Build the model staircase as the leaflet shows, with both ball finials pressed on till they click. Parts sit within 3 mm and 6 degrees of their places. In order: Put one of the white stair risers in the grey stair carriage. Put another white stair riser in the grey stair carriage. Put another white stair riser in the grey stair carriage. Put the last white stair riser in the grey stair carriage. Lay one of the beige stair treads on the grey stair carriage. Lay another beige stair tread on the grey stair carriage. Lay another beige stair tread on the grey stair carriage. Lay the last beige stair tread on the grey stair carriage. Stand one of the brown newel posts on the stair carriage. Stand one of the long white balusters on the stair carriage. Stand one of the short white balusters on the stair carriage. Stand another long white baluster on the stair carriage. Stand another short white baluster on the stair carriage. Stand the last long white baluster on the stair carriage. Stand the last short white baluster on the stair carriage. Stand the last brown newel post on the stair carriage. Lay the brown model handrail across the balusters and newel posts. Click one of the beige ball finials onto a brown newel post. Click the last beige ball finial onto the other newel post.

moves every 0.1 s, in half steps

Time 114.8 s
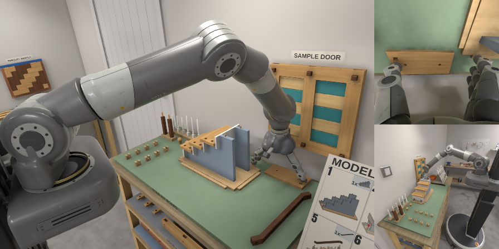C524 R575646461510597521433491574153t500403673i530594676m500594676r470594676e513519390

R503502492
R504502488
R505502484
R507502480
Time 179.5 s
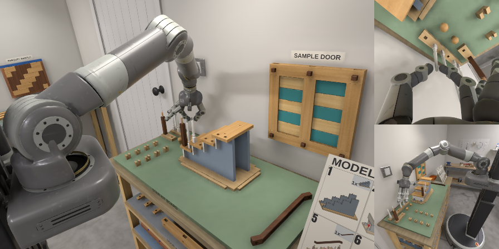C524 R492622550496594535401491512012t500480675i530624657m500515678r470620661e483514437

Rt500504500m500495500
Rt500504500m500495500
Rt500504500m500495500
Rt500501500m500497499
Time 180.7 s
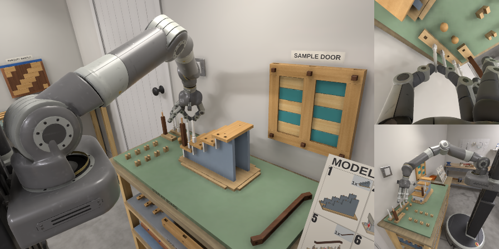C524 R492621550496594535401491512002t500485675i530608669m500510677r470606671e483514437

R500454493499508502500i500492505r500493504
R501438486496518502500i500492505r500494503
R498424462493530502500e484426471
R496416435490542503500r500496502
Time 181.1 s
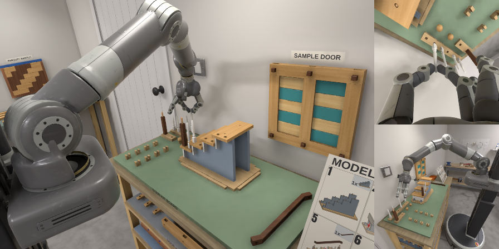C524 R492606543500595532405490530002t500485675i530600675m500510677r470599674e481502433

R500412416490550503500
R500414408490554503500r500496501
R499416407492554501500
R499418410493552500500
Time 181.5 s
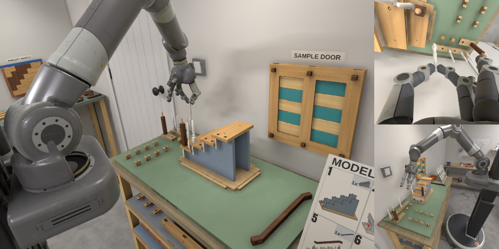C524 R492587523511596525425491565002t500485675i530599675m500510677r470595676e471478421

R499418410494552501500
R498416409496554499500
R499416407497554498500
R498416409497554498500
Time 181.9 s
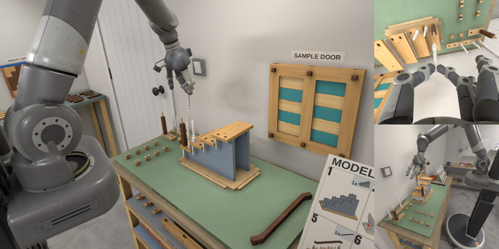C524 R492569503521596518457493590002t500485675i530599675m500510677r470595676e456461406

R500420408498554496500
R503426408498552496500
R504446414499546494500
R507474426501538496500
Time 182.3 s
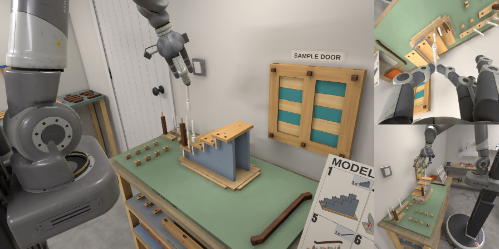C524 R493555483530595510493492599002t500485675i530599675m500510677r470595676e442452392

R513516448501534496500
R519556471501532496500
R520590493501526496500
R520608507501518496500
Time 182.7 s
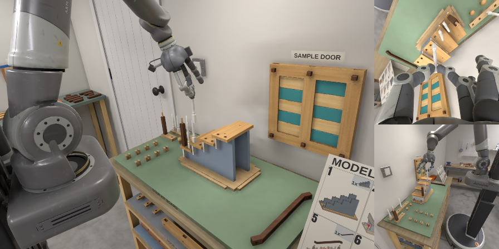C524 R497569478534594504515491598002t500485675i530599675m500510677r470595676e443452394

R519604511
R515592511
R508568506
R500544503
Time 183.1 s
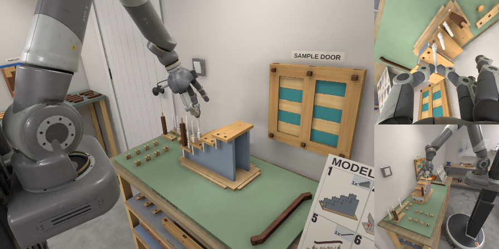C524 R499587480535594503517491598002t500485675i530599675m500510677r470595676e451459405

R500524500
R500512500
R500506500
R500504500
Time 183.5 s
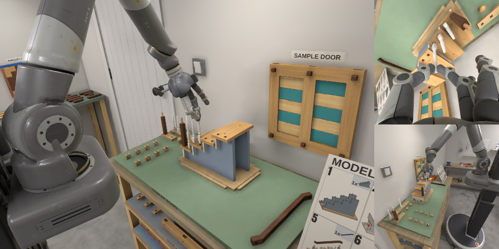C524 R499590480535594503516491598002t500485675i530599675m500510677r470595676e452460407

hold
hold
R500500500500502500500
R499502502498506499500
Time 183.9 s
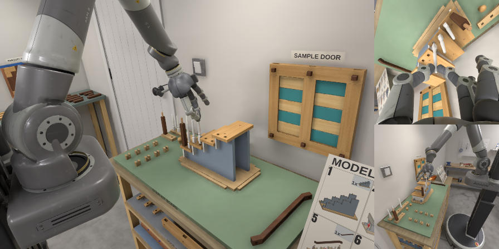C524 R499590480535594503517491598002t500485675i530599675m500510677r470595676e452460407

R495504504497510500500
R496504502497508500500
R500506500
R501506498
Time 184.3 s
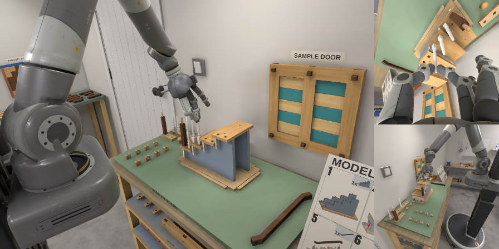C524 R499591480535594500522492597002t500485675i530599675m500510677r470595676e452461409

R500506500
R500506500
R500506500
R500506500
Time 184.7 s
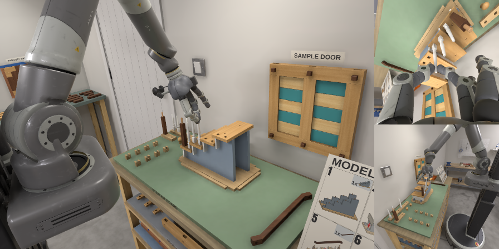C524 R499593480535594500522492597002t500485675i530599675m500510677r470595676e452462410

R500506500
R500508500
R498510499
hold
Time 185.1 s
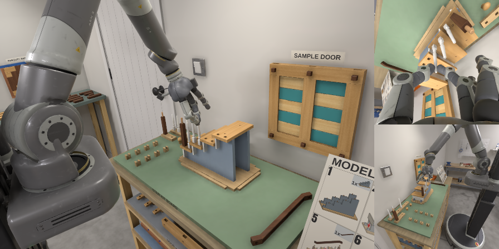C524 R499595480535594500522492597002t500485675i530599675m500510677r470595676e453462411

R500502500t500511496m500484493r500500501
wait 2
R501500498t500509497m500487495r500499500
Rt500503499m500495498
R500498500t500499500m500501500r500501499
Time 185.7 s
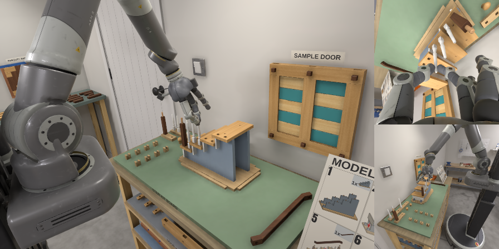C524 R499594480535594500522492597002t500485675i530599675m500510678r470594676e453462411

R500496500t500498500m500502500
R500484500t500497500m500503500r500501500
R500466500t500496499m500503499
R499440504500496500500t500489500i500511493m500512500r500513493
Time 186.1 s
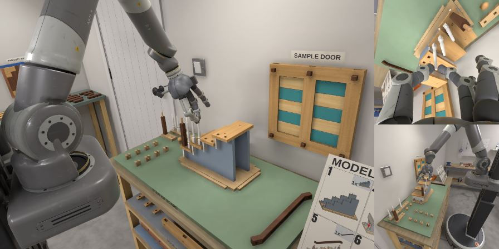C524 R499591480535594500522492597009t500482675i530599675m500513678r470596676e452461409

R496424512499490502500t500491500i500518488r500519489
R489426529498482503500i500519487r500522486
R484444548495474506500i500515489m500504500r500515489
R478476573497466508500i500509493r500510492e524516518
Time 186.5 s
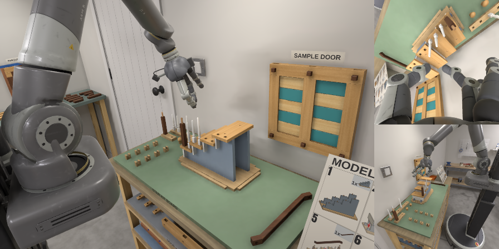C524 R496575487532595503508494599028t500473675i530619662m500524678r470618663e449458404

R474506590497460508500i500505495r500506495
R468526598497456508500i500503497r500504497
R464538603498454506500
R467542602501454506500r500501499
